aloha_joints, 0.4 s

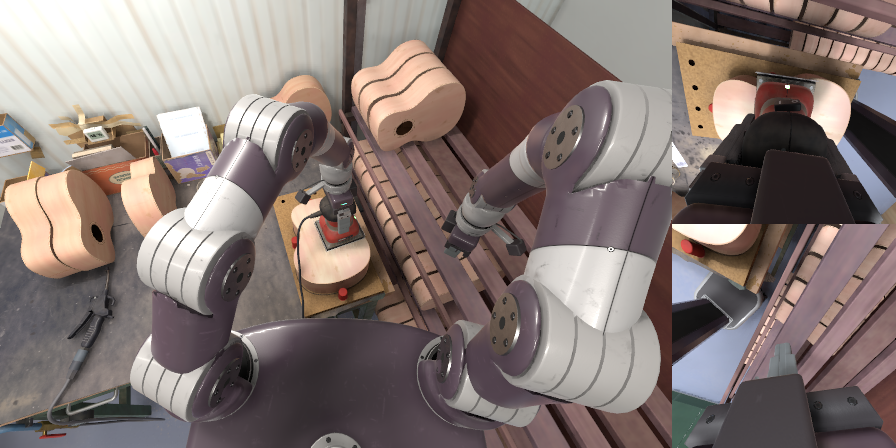R joints 14 3 39 115 0 23 -73, 331 -257 1020, 1 0 -100, 86 -50 1, 0. L joints -24 37 28 79 4 39 -49, 453 6 966, -5 -2 -100, -94 -35 6, 80. Torso joints 800. Base. Camera 7 0 1660, 52 1 -86, 2 -100 0
[-0.410, 0.648, 0.482, 1.374, 0.071, 0.678, -0.861, 0.85, 0.241, 0.047, 0.676, 2.010, -0.003, 0.400, -1.281, 0.00, 0.800, 0.000, 0.000, 0.000]

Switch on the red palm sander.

[-0.323, 0.779, 0.411, 1.218, 0.031, 0.758, -0.921, 0.74, 0.240, 0.050, 0.675, 2.006, -0.004, 0.403, -1.279, 0.00, 0.800, 0.000, 0.000, 0.000]
